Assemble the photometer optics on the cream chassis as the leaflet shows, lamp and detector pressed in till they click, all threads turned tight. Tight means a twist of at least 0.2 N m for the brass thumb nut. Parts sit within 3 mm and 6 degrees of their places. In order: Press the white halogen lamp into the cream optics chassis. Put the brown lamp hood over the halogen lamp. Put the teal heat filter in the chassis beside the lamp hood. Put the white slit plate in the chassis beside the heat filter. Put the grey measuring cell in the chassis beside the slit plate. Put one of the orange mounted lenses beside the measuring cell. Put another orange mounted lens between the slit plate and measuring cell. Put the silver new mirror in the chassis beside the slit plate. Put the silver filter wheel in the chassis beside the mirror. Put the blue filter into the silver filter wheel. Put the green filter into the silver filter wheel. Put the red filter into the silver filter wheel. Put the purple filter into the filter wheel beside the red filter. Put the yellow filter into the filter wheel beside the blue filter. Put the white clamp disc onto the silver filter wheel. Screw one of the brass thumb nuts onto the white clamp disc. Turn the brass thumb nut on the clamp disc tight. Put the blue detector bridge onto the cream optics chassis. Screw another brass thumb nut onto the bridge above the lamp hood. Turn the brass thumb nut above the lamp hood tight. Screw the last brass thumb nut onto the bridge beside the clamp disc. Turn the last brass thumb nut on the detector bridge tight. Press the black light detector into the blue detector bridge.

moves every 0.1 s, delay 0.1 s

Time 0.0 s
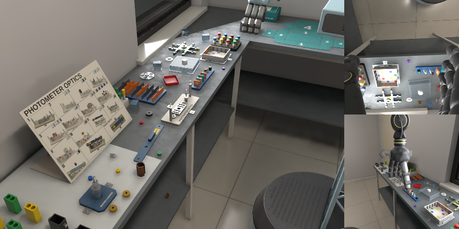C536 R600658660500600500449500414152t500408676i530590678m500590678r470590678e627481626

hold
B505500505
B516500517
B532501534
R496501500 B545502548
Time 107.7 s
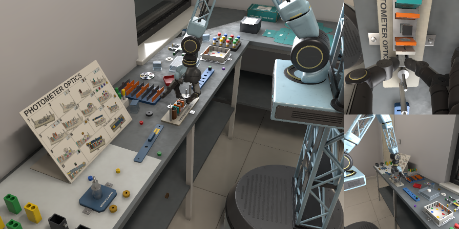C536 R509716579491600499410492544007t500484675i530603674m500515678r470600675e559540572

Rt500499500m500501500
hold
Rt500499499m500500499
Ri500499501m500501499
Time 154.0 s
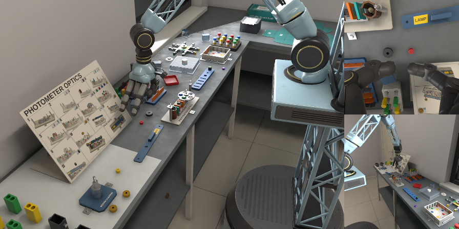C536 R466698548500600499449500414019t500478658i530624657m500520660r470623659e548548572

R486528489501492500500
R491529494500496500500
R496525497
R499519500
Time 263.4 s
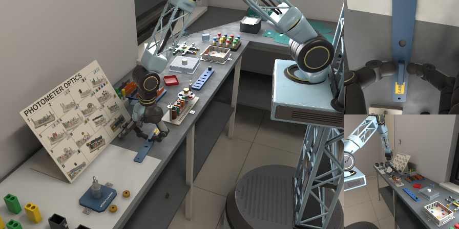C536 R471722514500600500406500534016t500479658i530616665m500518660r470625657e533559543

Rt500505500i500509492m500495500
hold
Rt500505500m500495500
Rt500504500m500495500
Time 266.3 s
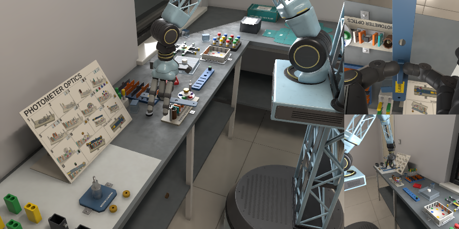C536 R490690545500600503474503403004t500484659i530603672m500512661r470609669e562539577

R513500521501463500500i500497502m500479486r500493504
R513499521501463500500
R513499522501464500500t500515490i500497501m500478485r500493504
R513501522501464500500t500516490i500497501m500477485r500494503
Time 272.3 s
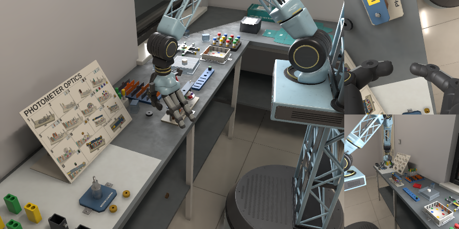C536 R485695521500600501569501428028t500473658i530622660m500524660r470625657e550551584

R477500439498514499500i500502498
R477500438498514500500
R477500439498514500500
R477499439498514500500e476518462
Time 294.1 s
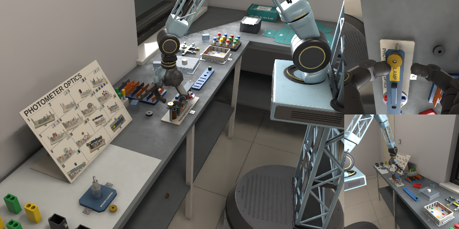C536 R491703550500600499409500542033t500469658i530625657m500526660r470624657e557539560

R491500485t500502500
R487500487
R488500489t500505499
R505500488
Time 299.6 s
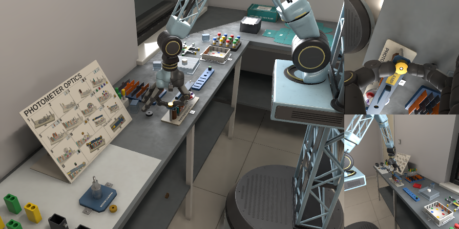C536 R492703546500600499400500505018t500478657i530608670m500519660r470612666e557539563

R500499500500516500500r500492505
R500500500500515500500r500492505
R500500500500515500500i500502498r500492504
R500499500500515500500r500491504
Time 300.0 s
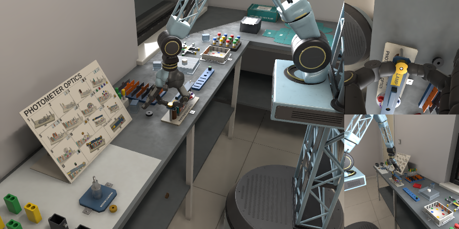C536 R492703546500600499404500527018t500478657i530606672m500519660r470603672e557539560

R501499500500515500500
R501500500500515500500
R500500501500515500500
R500499500500516500500
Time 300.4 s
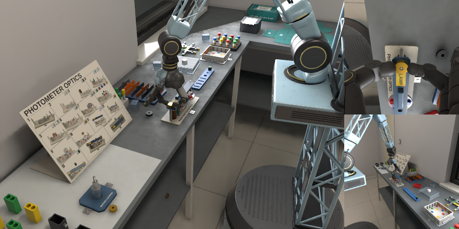C536 R492703546500600499412500547018t500478657i530602674m500519660r470595675e557539557

R501499500500516500500
R501500500501515500500e501499496
R500500501501515500500
R500499501500515500500
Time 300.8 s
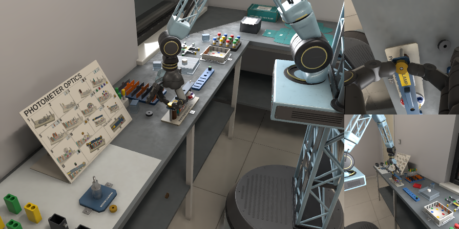C536 R492703546500600500425500566018t500478657i530602674m500520660r470595675e558538555

R500499501500515500500
R501500500500515500500
R501500500500515500500
R501499501500515500500
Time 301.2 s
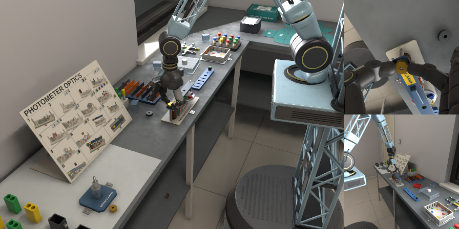C536 R492703546500600500441500581018t500478657i530602674m500519660r470595675e558538552

R500499501500515500500
R501500500500516500500
R501500500500516500500
R501499501500515500500
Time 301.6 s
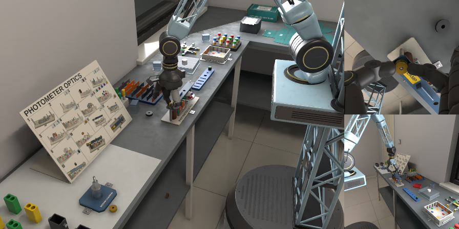C536 R492703546500600499461500592018t500478657i530602674m500519660r470595675e558538550

R501499501500515500500
R501500500500515500500
R500500500500515500500
R500500500500510500500
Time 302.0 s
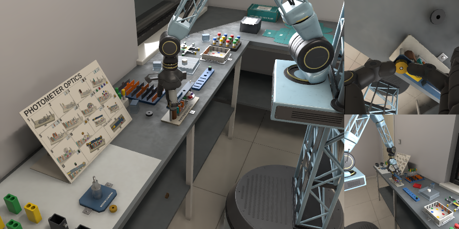C536 R493703546500600499482501598017t500478657i530602674m500519660r470595675e558538547

hold
hold
R500500500500500500500
hold
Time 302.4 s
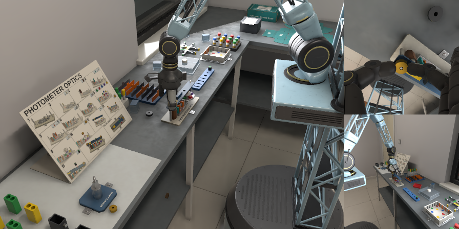C536 R493703546500600499487501599017t500478657i530602674m500519660r470596675e558538546

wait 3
Rt500511494i500504498m500480489
Rt500502499i500501500m500496499
Rt500499500m500500501
Rm500501500
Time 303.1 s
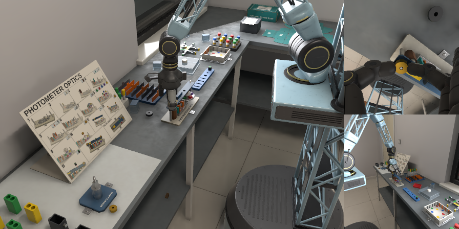C536 R492703546500600499487501599018t500478657i530604673m500519660r470596675e558538546

Rt500499500
Rt500499500m500500499
Rt500496500i500506497m500504499r500506497
Rt500495500m500505499
Rr500507497
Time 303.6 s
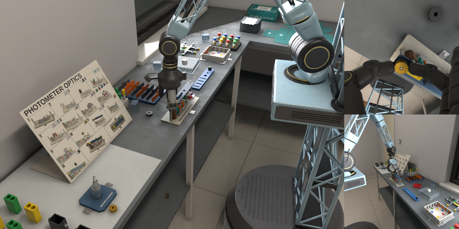C536 R492703546500600499487501599023t500475657i530602674m500522660r470596675e558538546

Rt500499500i500510493m500501500r500512494
R500500500500495500500i500514490r500516490
R500500500500482500500t500501501i500514490r500516489
R500500500501470500500i500511491r500513491
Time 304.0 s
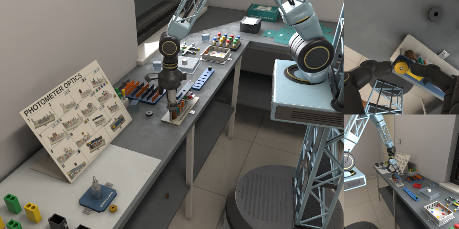C536 R492703546500600499485501599030t500472657i530612667m500525660r470610668e558538546

R500500501501465500500i500506494r500508493
R500500500500465500500i500504496r500505496
R500500500499465500500
R500500500500465500500i500505496
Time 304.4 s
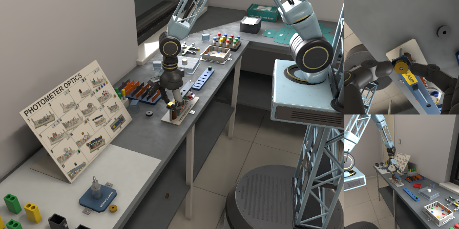C536 R492703546500600500442500581029t500473658i530619662m500525660r470623658e557538551

R500500500500465500500i500505496
R500500500500465500500i500505496
R500500500500465500500i500502498
R501500500500466500500
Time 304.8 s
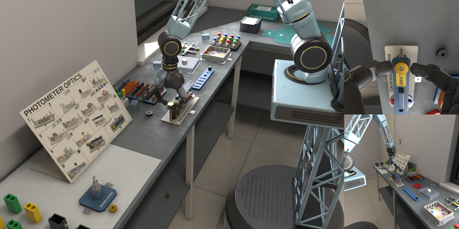C536 R492703546500600500409500541029t500473658i530624658m500525660r470624657e557539557

R500500499500466500500
R500500500499471500500
R500500500499484500500
R500500500500495500500
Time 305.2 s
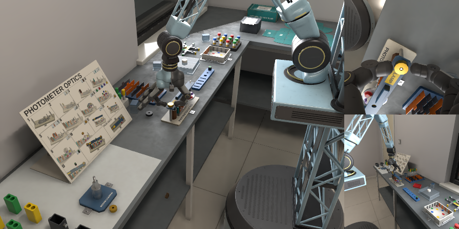C536 R492703546500600500400500494029t500473658i530625657m500525660r470624657e557540563

hold
hold
Rt500503500m500498501
Rt500505500m500496501
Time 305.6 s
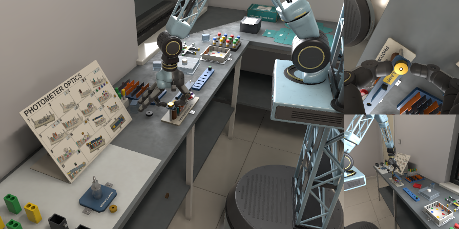C536 R492703546500600500401500489029t500473658i530625657m500525660r470624657e557540564

Rm500495500
Rt500501500m500495500
Rt500498500m500498500
Rt500505497i500498502m500490495r500498501
Rt500513493i500493506m500479488r500495504
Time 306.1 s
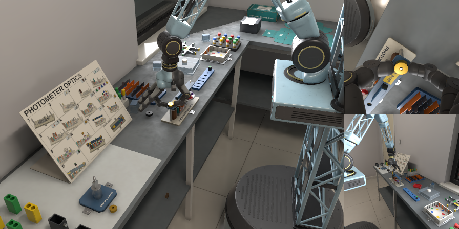C536 R492703546500600500401500490022t500475658i530625657m500521661r470624657e557540564

Rt500520488m500470480r500493506
R501499500500502500500t500518489i500492506r500492506
R501499500500508500500t500519490i500492506m500470481r500492506
R501499500500513500500i500492506r500492506e501499498
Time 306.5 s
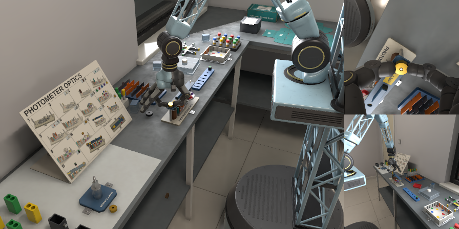C536 R492703546500600500400500492017t500478657i530616664m500519659r470616664e557540564

R500499500500516500500i500492505r500492505
R500499501500516500500i500492505r500492505
R500499500500516501500i500492505r500492505
R500499500500514501500i500492505r500492505
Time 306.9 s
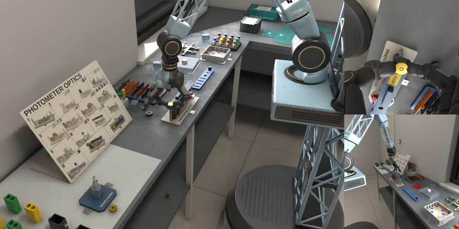C536 R492703546500600500401500514017t500478657i530607670m500519660r470606670e557539562

R500499500500510500500i500493504r500492504
R500499500500507500500
R500500500500500500500
Ri500498500m500469480r500496501
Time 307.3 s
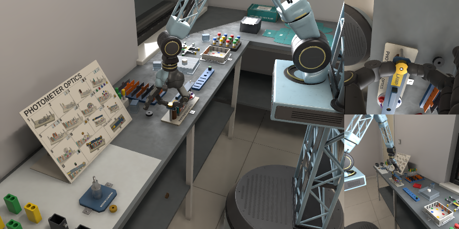C536 R492703546500600500403500526017t500478657i530599675m500519660r470598675e557539560

hold
Ri500498501r500498501
Ri500497501
Rt500518490m500471481
Rt500509496i500499500m500484493
Rt500499500i500503499m500499500
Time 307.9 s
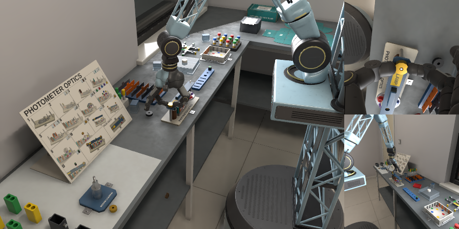C536 R492703546500600500403500523018t500478657i530595676m500519660r470595676e557539560

Ri500503499m500499500
Rm500500499
Rt500500499m500500499
Rt500499499i500502499m500501499r500502499
Rt500496500m500504500
Rt500495500m500504500
hold
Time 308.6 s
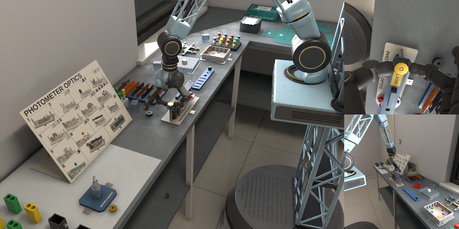C536 R492703546500600500403500524024t500475657i530598675m500522660r470596676e557539560

Rt500499501i500512493m500501500r500513493
R500496500i500516490r500517491
R500491499i500516490r500516490
R499485495t500501500i500513491r500515489
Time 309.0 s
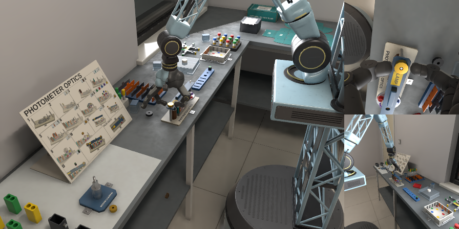C536 R492702546500600500403500524030t500472658i530611667m500525660r470609669e558539560

R496481490500499500500i500512491r500513489
R492480481500497500500t500501500r500510493
R489481472500496501500
R484484460500494502500
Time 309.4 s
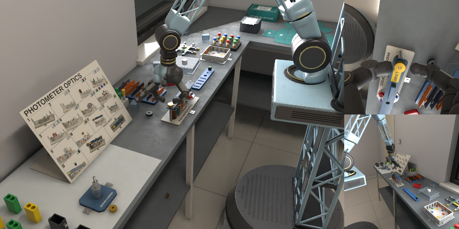C536 R490695540500600500402500521029t500473658i530624657m500525660r470624657e561536558

R482488450501492502500
R478493443501491502500
R477497438500491502500
R476499437500490502500
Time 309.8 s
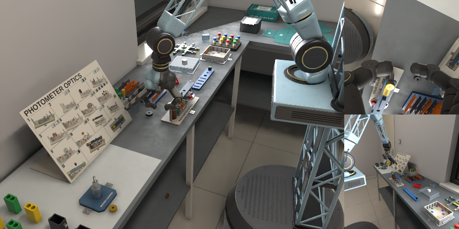C536 R483690522497600501401497511029t500473658i530625657m500525660r470624657e559537550

R476500437500490502500
R476500437499490503500e479517477
R476500438499490503500e480518477
R476500438499490503500e480519474
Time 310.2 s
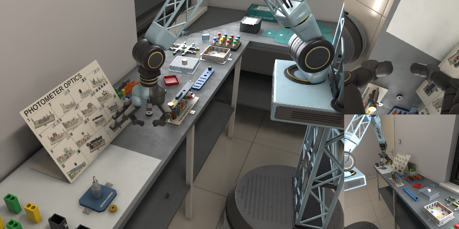C536 R472690492494600500400494495029t500473658i530625657m500525660r470624657e551543539

R476500437500490503500e481521472
R476500437499490503500
R476501438499491503500
R477500439499491503500
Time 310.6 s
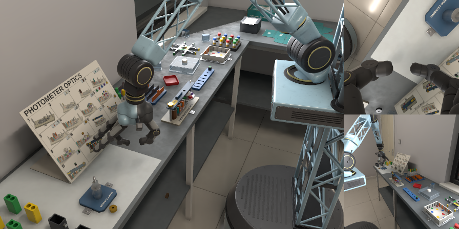C536 R461690465491600498402491481029t500473658i530625657m500525660r470624657e542553528

R479500441499491503500
R481501449499492503500
R483503457499493503500
R486508464499495502500
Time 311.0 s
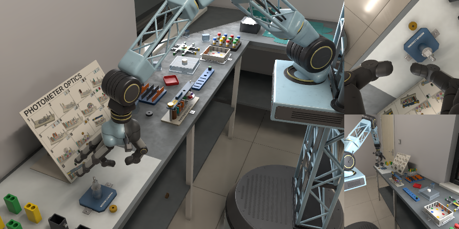C536 R452691442489599497406488469029t500473658i530625657m500525660r470624657e535564515

R489515471499496502500
R491525477
R493533483499499501500
R495535489
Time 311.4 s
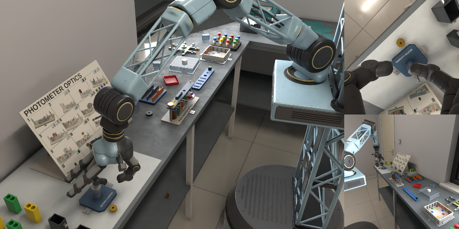C536 R448699430487599496407487465029t500473658i530625657m500525660r470624657e530574506

R497532495
R499525498e492514497
R500519499
R500511500
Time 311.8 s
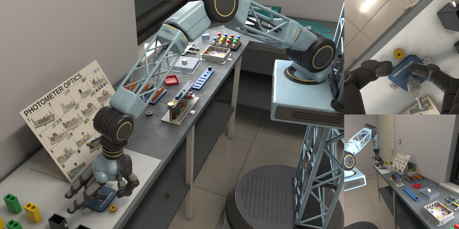C536 R447711428487599495407486465029t500473658i530625657m500525660r470624657e526583502

hold
R501500501
hold
hold
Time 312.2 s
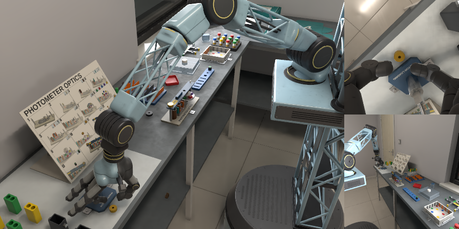C536 R447713428487599495408486465029t500473658i530625657m500525660r470624657e525585502

hold
hold
R500498500
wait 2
R500500501
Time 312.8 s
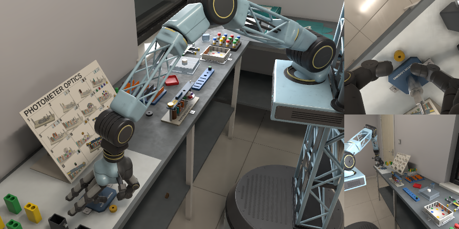C536 R447713428487599495408486465029t500473658i530625657m500525660r470624657e525584502

hold
R500502500
R500508500
R500516499500499500500
R500519499
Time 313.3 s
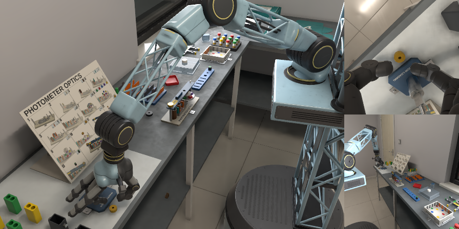C536 R447715428487599495408486465029t500473658i530625657m500525660r470624657e525585502

R500519499
R500514500499500500500
R500510500
hold
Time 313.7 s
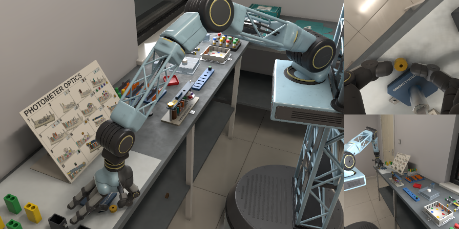C536 R446722427487599494408486464029t500473658i530625657m500525660r470624657e523590500

hold
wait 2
Rt500502500m500498500
Rt500504500m500495500
Rt500504500m500495500
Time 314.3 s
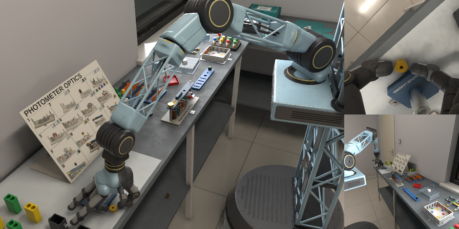C536 R446723427487599494408486464027t500474658i530625657m500524660r470624657e523590500

Rt500504500m500495500
Rt500503500m500495500
R500500501t500503500m500495500
Rt500499499m500498499
Rt500501498i500497502m500495497r500496503
Ri500495504r500493506
